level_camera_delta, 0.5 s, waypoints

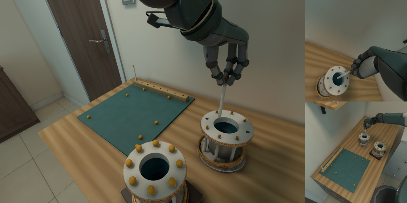R 137 170 307, 13 99 2, 93 -13 34, 0, tips 16 38 124, 22 55 125, 4 51 125. Base. Camera 425, -7 57 82, 99 13 0

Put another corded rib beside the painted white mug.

R479513524498494501500t500501500i500499500m500500500 B500500500
